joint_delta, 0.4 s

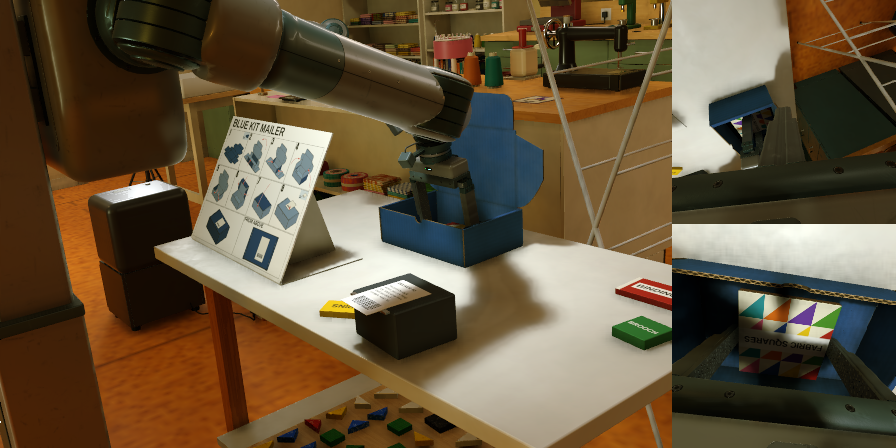R joints 67 2 -86 59 61 -76 57, 712 49 22, 16 1 -99, -5 100 0, 125. L joints 82 47 -89 72 112 -56 -75, 771 286 208, 26 -52 -81, 96 5 27, 0. Torso joints 775. Base. Camera -245 -1100 516, 49 82 -29, 84 -54 -10

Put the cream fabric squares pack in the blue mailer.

R497499500497498503499497 L500500500500500500500502 B500500500
